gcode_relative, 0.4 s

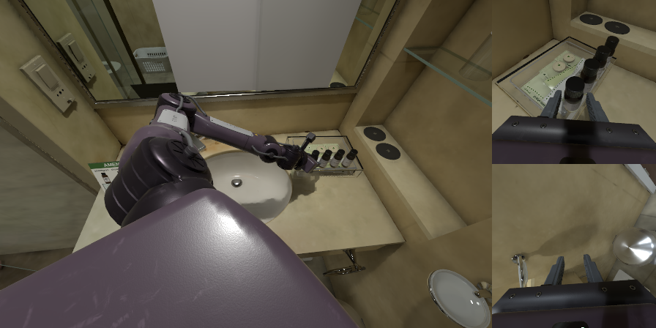R 297 -256 887, 77 -28 -57, -61 -4 -79, 36. L 585 316 905, 80 1 -60, 1 -100 0, 46. Base. Head 57 52. Camera 93 64 1495, 33 51 -79, 84 -55 0

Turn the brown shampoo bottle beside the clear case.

T2 G91 G1 X0.9 Y1.4 Z4.5 A-0.2 B13.8 C-7.4 S46.0
